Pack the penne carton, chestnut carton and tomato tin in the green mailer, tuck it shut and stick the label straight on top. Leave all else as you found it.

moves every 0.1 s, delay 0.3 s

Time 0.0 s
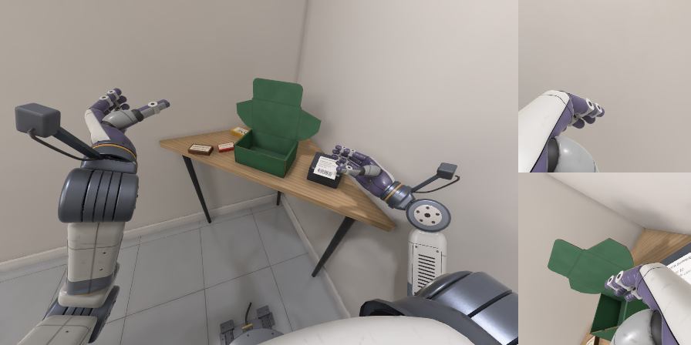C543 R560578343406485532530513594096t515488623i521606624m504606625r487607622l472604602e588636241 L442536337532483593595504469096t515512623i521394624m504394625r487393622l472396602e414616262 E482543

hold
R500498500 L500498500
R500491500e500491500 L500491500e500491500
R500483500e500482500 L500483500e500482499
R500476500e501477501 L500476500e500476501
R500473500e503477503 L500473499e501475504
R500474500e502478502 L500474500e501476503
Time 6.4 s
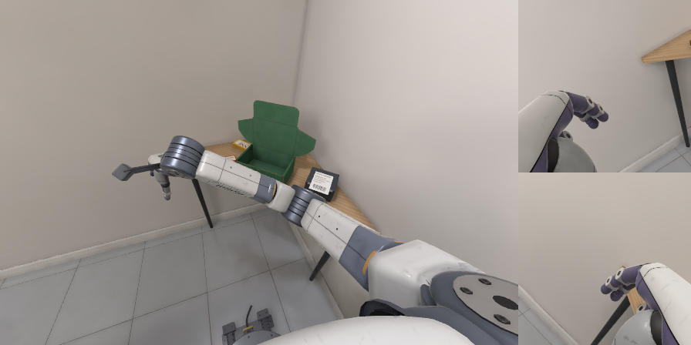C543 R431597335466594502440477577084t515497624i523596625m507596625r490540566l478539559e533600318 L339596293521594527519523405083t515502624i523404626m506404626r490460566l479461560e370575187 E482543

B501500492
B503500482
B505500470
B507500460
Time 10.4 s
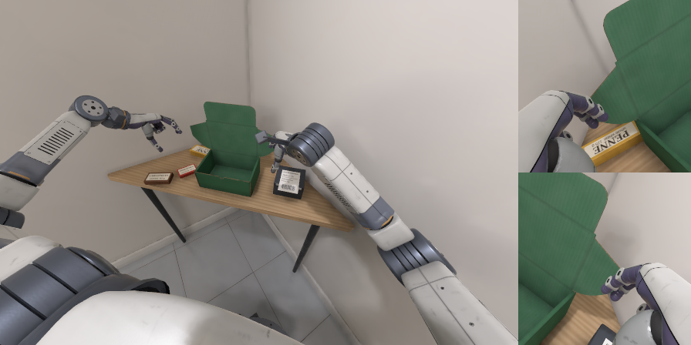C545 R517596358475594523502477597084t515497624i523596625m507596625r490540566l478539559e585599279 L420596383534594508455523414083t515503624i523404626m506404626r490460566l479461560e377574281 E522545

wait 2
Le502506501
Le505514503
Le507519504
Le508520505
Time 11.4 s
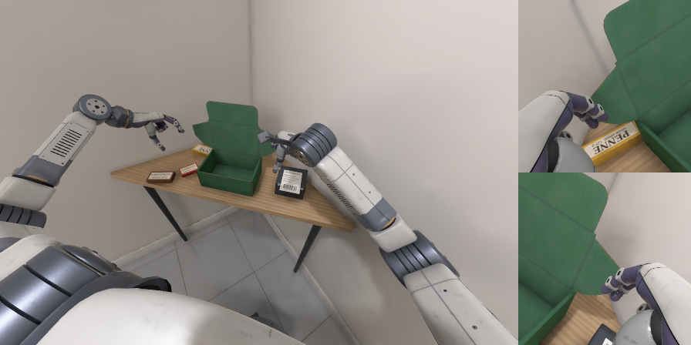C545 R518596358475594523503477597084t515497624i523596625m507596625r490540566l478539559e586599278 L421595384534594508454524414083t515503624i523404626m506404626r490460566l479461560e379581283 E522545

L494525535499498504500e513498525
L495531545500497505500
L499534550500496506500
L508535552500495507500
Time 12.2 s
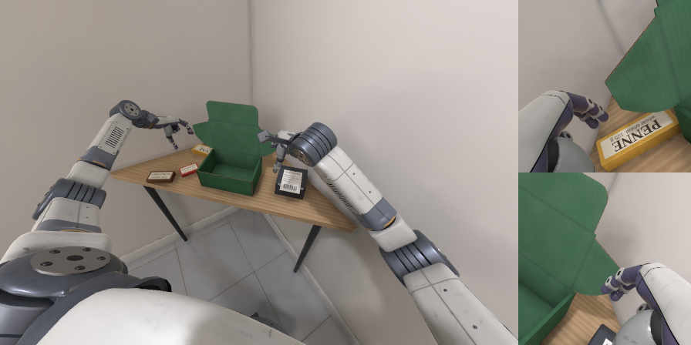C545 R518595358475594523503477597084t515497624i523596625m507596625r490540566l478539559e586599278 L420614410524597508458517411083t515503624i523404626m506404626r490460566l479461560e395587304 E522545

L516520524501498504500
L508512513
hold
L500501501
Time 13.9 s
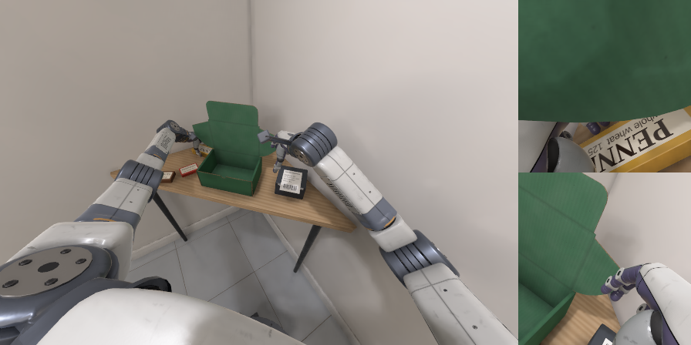C545 R518596358475594523503477597084t515497624i523596625m507596625r490540566l478539559e586599278 L431644428515598509461514409063t515492624i523412626m506414626r490460566l479461560e424590323 E522545

Li500504500m500500499
Li501504500
Li501504500
Lt500496500i500501500m500502500
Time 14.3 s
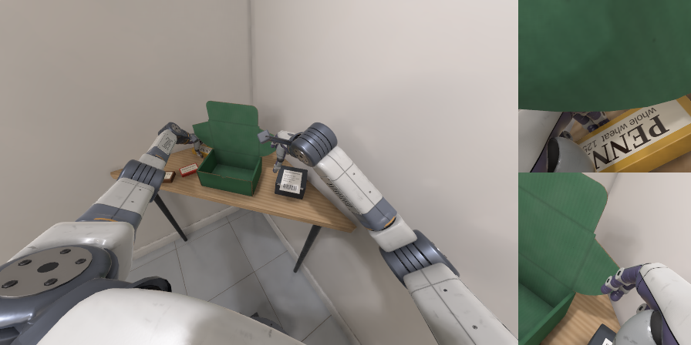C545 R518595358475594523503477597084t515497624i523596625m507596625r490540566l478539559e586599279 L431645428515598509461514409056t515490624i523417626m506418626r490460566l479461560e425590324 E522545

Lt501486499i499505499m500507499r500500498l500500498
Lt501477497i499510498m500511498r500500497l501500497
Lt501475497i499512499m500511498
Lt501475496i499513499m500513498r500500497l501499497
L499499500r500500497
L498497501i499513498l500500498
L494492501t502475496r500500497l500500498
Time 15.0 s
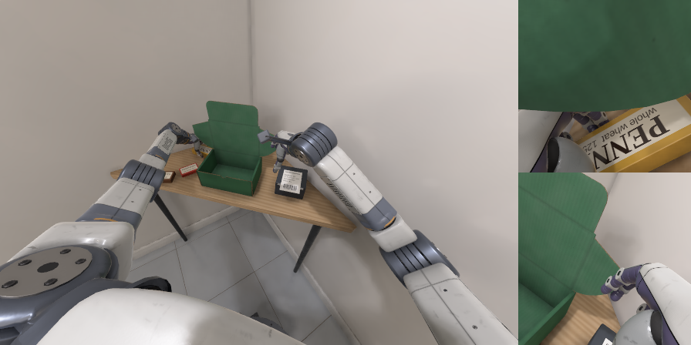C545 R518595358475594523503477597084t515497624i523596625m507596625r490540566l478539559e586599279 L432645428515599509461514409053t515488624i524420625m506419625r490460563l479461557e425590324 E522545

L489485501
L483480497r500499497l500499498
L478479491
L475480481500499499500
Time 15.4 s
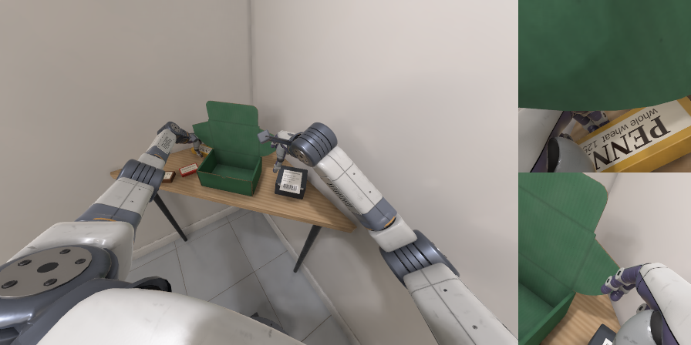C545 R518596358475594523503477597084t515497624i523596625m507596625r490540566l478539559e586599278 L431644428515599509461514409052t515488624i524421625m506420625r490460560l479460554e424589324 E522545

L475480472500498499500r499499498l500499498
L478477463500496500500e448508459
L483473457499495500500e445498453
L493469455499494499500r500498499
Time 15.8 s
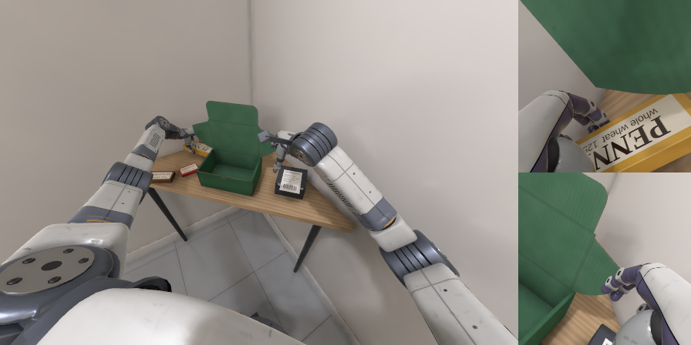C545 R518596358475594523503477597084t515497624i523596625m507596625r490540566l478539559e586599278 L423637426515598509462514409052t515488625i524421625m506420625r490459558l479460553e415590319 E522545

L505466456500494499500
L521468461500494499500
L536474468499495499500
L549483476499496499500
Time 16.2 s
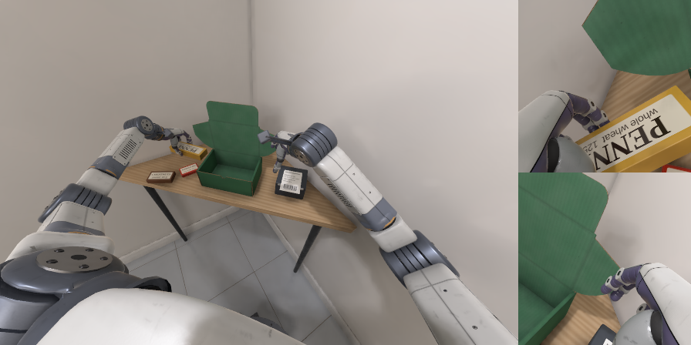C545 R518596358475594523503477597084t515497624i523596625m507596625r490540566l478539559e586599278 L416628411514599510467514407052t515488625i524421625m506420625r490458556l478459551e394590300 E522545

L558490482
L562496486500499499500
L563498487500499500500
L561500487
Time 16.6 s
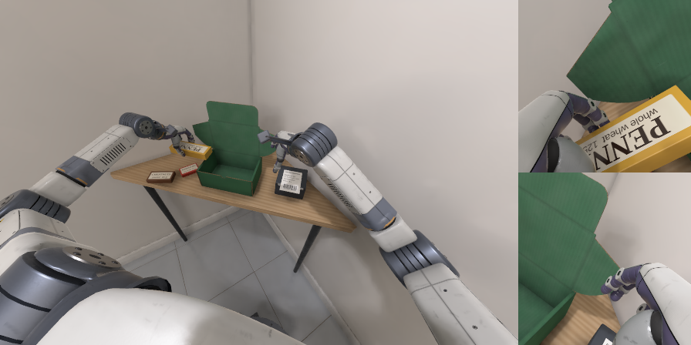C545 R518596358475594523503477597084t515497624i523596625m507596625r490540566l478539559e586599279 L429615395513598511476514404052t515488625i524421625m506420625r490457556l478459551e384583291 E522545

L557502488
L547503491499500499500
L534503494
L519502496
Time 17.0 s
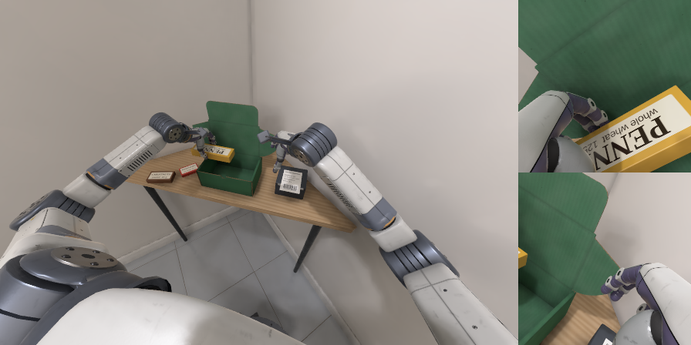C545 R518596358475594523503477597084t515497624i523596625m507596625r490540566l478539559e586599278 L454614389513598511477514404052t515488625i524421625m506420625r490457556l478459551e392591297 E522545

hold
hold
L500499500
hold
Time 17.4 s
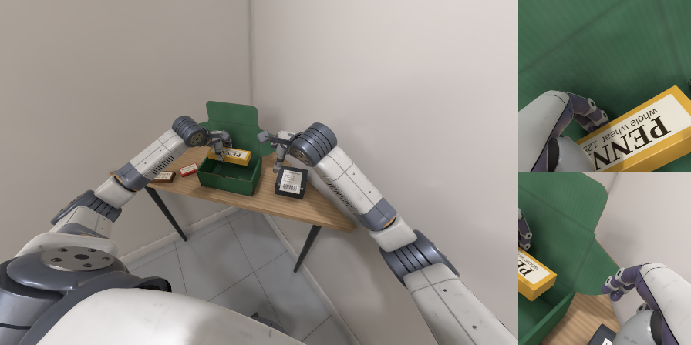C545 R518596358475594523503477597084t515497624i523596625m507596625r490540566l478539559e586599278 L469616386514598511477513404052t515488625i524421625m506420625r490457556l478459551e400597302 E522545

L500500500
L500505500
L499512500
L499523500
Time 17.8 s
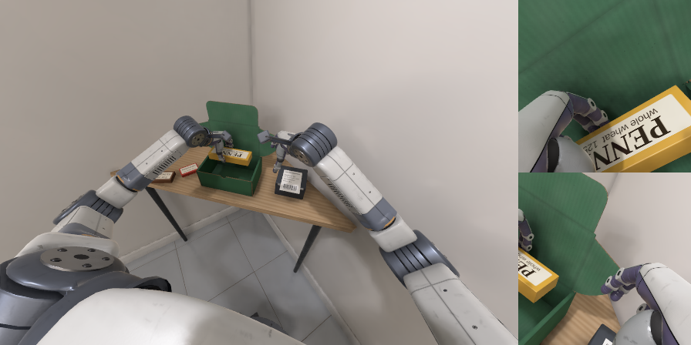C545 R518596358475594523503477597084t515497624i523596625m507596625r490540566l478539559e586599278 L469616386514598511477514404052t515488625i524421625m506420625r490457556l478459551e400597302 E522545

L499531500501500500500
L499538499
L500540499
L500537500t503474495
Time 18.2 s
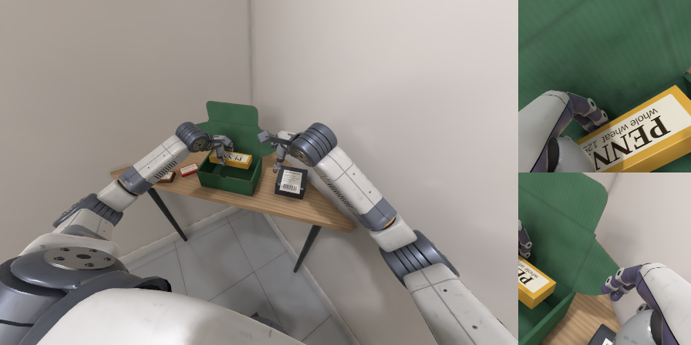C545 R518596358475594523503477597084t515497624i523596625m507596625r490540566l478539559e586599278 L469622386514598510477513404052t515488625i524421625m506420625r490457556l478459551e400599301 E522545

L500532500
L499523500
L500517499
L500510500500500501500
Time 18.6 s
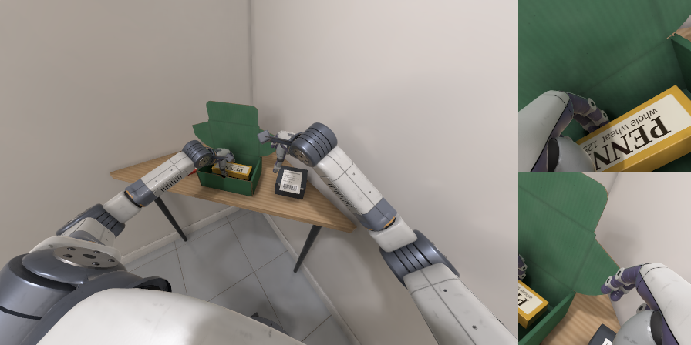C545 R518596358475594523503477597084t515497624i523596625m507596625r490540566l478539559e586599278 L469638386514598511477514404052t516488625i524421625m506420625r490457556l478459551e401604297 E522545

L500506500
hold
hold
Lt501481497i499509499m500509498
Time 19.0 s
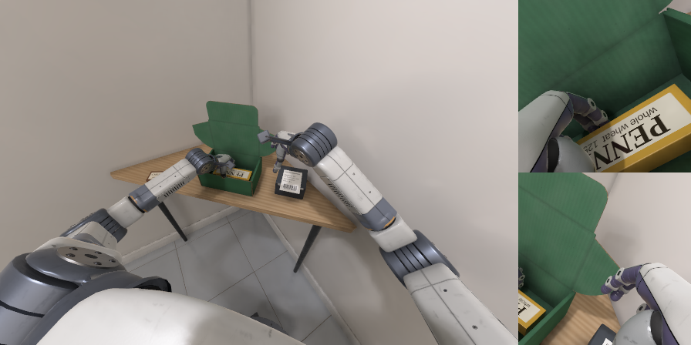C545 R518596358475594523503477597084t515497624i523596625m507596625r490540566l478539559e586599278 L469645386513599511477514404052t516488624i524420625m506420625r490457556l478459551e402607295 E522545

L500498500t500494500i500503500m500503500
L500491500t500501500i500499500m500499500
L500480501501500500500t500503500i500497500m500497500
L500464501t500504500i500495500m500495500
L499453500t500515499i500484499m500483499r500502504l500500503
L493448498500499502500t499513500i500486500m500486500l500501503
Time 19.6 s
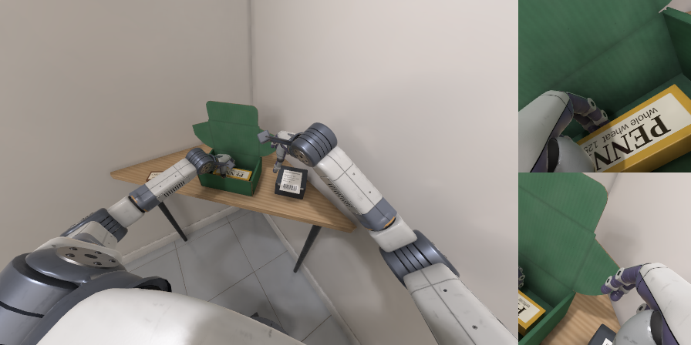C545 R518596358475594523503477597084t515497624i523596625m507596625r490540566l478539559e586599278 L469644386513599511477514404055t516490625i524420626m507420625r490457556l478459551e402607295 E522545

L484451497499497505500t499509500r500502507l501502506
L469462496499494509500t499502500i500498500r500500504l500501503
L455477496498493512500r500500503
L444494498498492513500t500499500r500500502l500500502
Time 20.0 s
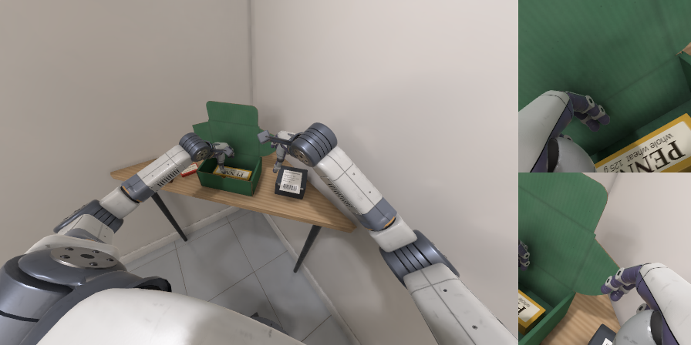C545 R518596358475594523503477597084t515497624i523596625m507596625r490540566l478539559e586599278 L468627386512599512477514404081t516501624i524406625m507405625r490459559l478459553e399601299 E522545

L438505499499493512500r500500502
L437513500499493511500r500500502e471468479
L436516500499493511500r500500502l501500502e474466480
L438518499499493510500
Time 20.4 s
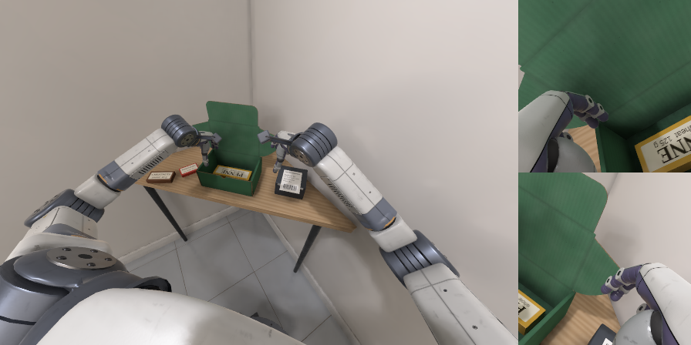C545 R518596358475594523503477597084t515497624i523596625m507596625r490540566l478539559e586599278 L450616385496599510485510402084t515503624i524404625m507403625r490459563l478460556e392591298 E522545

L438519498499494510500r500501501
L440519497499494510500
L444518497499494509500
L458513497500496507500
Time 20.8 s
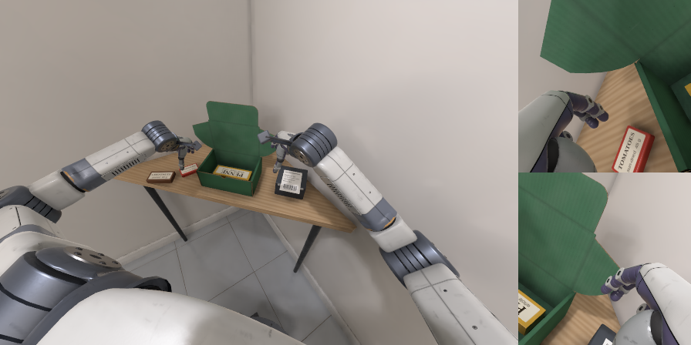C545 R518596358475594523503477597084t515497624i523596625m507596625r490540566l478539559e586599278 L427621384482598508492507401084t515503624i524404625m507403625r490459565l479460559e381577289 E522545

L473508498500498505500
L487504499
L496502500500499501500
hold
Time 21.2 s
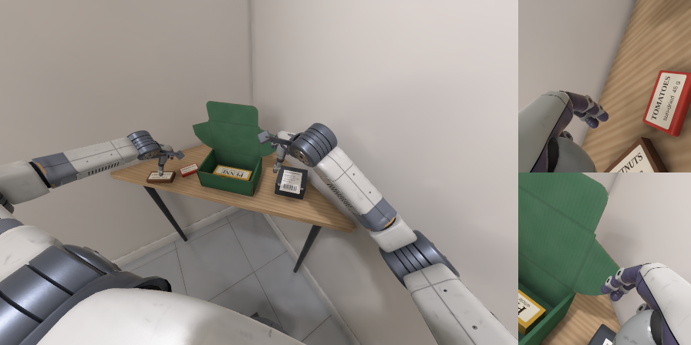C545 R518596358475594523503477597084t515497624i523596625m507596625r490540566l478539559e586599278 L401629383468595505500505400084t515503624i524404625m507403625r490460566l479460559e377561286 E522545

hold
hold
L498505499t500495500i500505500m500505500
L495512499
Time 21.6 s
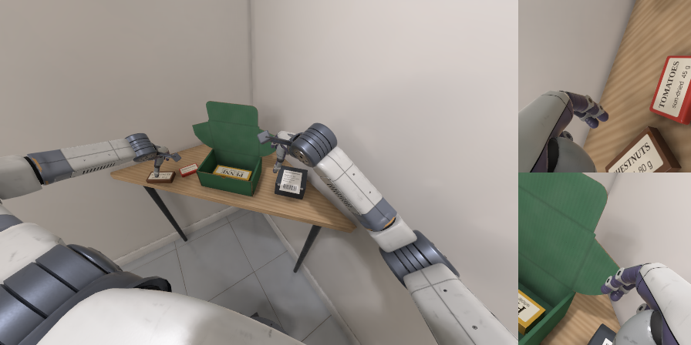C545 R518596358475594523503477597084t515497624i523596625m507596625r490540566l478539559e586599278 L398630382466594504501505400084t515503624i524404625m507403625r490460566l479460559e377558287 E522545

L491521499499500500500t500495500i500505500m500505500
L490526500t500496500i500505500m500505500
L490528500t500496500i500506500m500505500
L491526500t500496500i500506500m500505500
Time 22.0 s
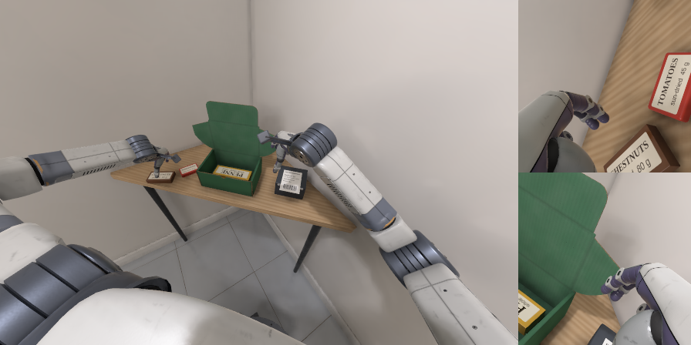C545 R518596358475594523503477597084t515497624i523596625m507596625r490540566l478539559e586599278 L396632382465594504501505400077t515499625i524408625m507407625r490460566l479460559e377559286 E522545

L493519500t500496500i500505500m500505500
L495513499t500496500i500505500m500505500
L497507500t500496500i500505500m500505500
Lt500496500i500501500m500505500
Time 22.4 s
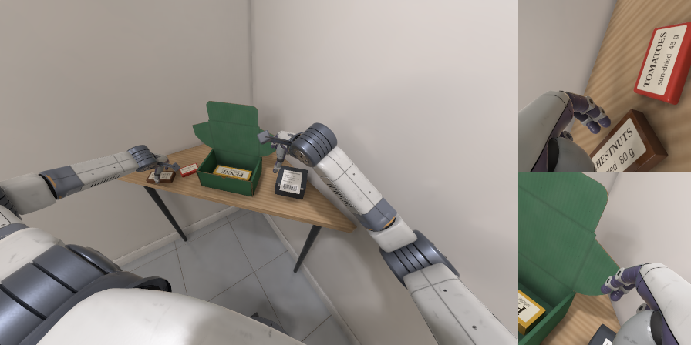C545 R518596358475594523503477597084t515497624i523596625m507596625r490540566l478539559e586599278 L393643382466594503501504400066t515495624i524414625m507413625r490460566l479460559e377570284 E522545

Lt500496500i500499500m500505500
Lt500495500m500505500
Lt500497500i500502500m500502499
Lt500489500i499507500m500505499r500499498l500500498
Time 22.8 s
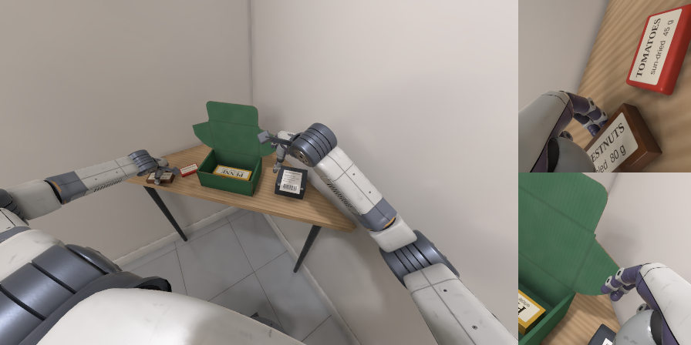C545 R518596358475594523503477597084t515497624i523596625m507596625r490540566l478539559e586599278 L391646382465594504501504400057t515491624i524419625m507419625r490460566l479460559e377573284 E522545

Lt501482498i499510499m500508498r500500497
Lt501481498i499509499m499509498l501500497
Lt501480497i499510499m499511498r500500497
Lr500500497l501500498
Ll500500498
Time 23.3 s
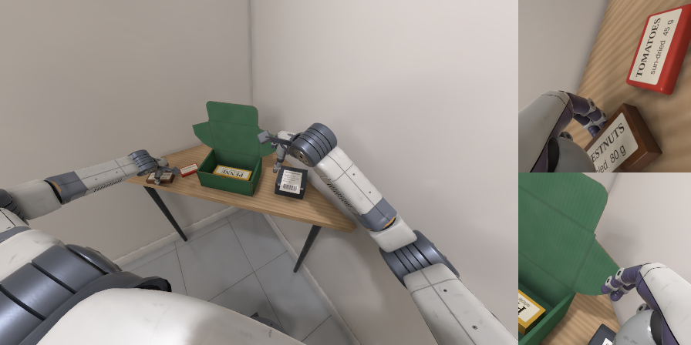C545 R518596358475594523503477597084t515497624i523596625m507596625r490540566l478539559e586599278 L391646382465594504501504400054t515489625i523420625m507420625r490459564l479460558e377573284 E522545

L500498500i500510499r500500497l500500498
L500495500
L503487500500502500500r500499497l500499498
L509477500500504500500
L521466500500507500500
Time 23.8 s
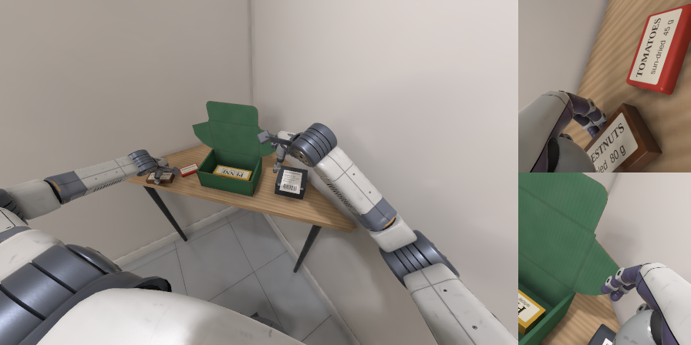C545 R518596358475594523503477597084t515497624i523596625m507596625r490540566l478539559e586599278 L391646382466594504501504400053t515489624i524421625m506421625r490460560l479460554e377573284 E522545

L534460500500509500500r499499498l500499498
L545460501500509500500e501498502
L552466501500507500500e504544500
L557472502500506499500r500498499
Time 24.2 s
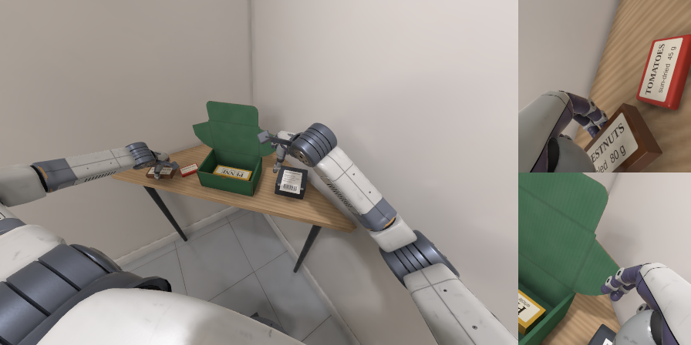C545 R518596358475594523503477597084t515497624i523596625m507596625r490540566l478539559e586599278 L397636382466594506494504400053t515489624i524421625m506421625r490459558l479459553e377562286 E522545

L561477503499505499500
L565481503499505500500
L568485502500504501500
L567489501501503500500
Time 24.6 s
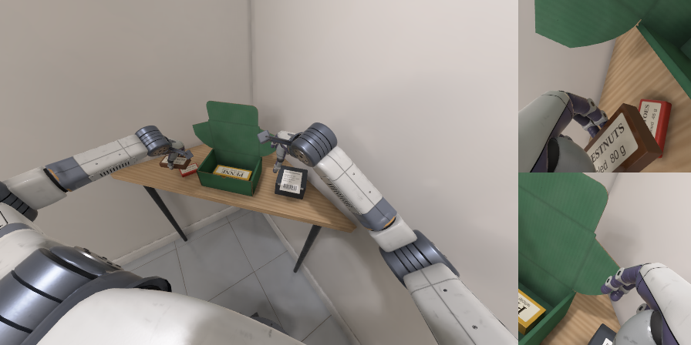C545 R518595358475594523503477597084t515497624i523596625m507596625r490540566l478539559e586599279 L419622383467594510484505401053t515489624i524421625m506421625r490458556l478458551e379572287 E522545

L567492500500503500500
L564496499500503500500
L562499498500503500500e542514527
L553502498500503500500e535508522
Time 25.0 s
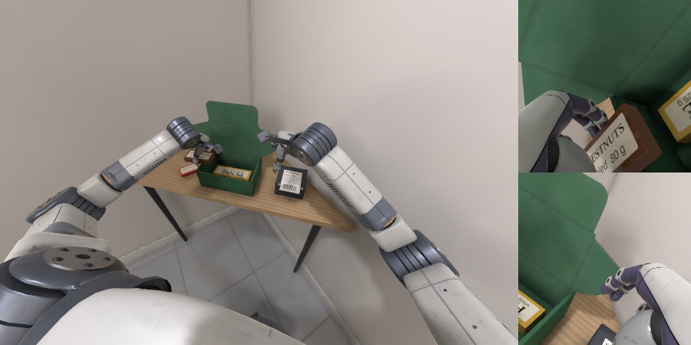C545 R518596358475594523503477597084t515497624i523596625m507596625r490540566l478539559e586599278 L443617384467594511479505402053t515489624i524421625m506421625r490457556l478458551e394591300 E522545

L537502499500503500500
L521502499
L508500499
L502500499
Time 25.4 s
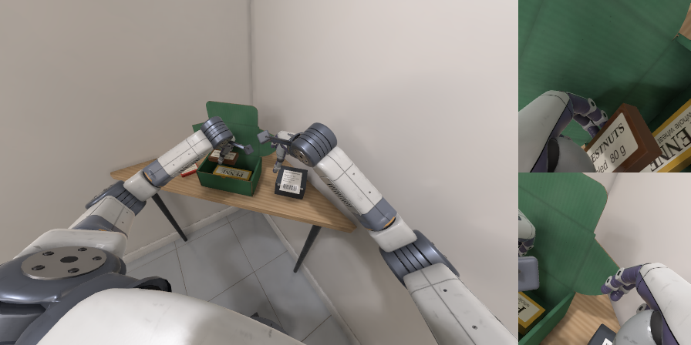C545 R517596358475594523503477597084t515497624i523596625m507596625r490540566l478539559e586599278 L469616384467594513475504403053t515489624i524421625m506421625r490457556l478458551e411598311 E522545

hold
L500500500
L500501500
L500506500
L500513500
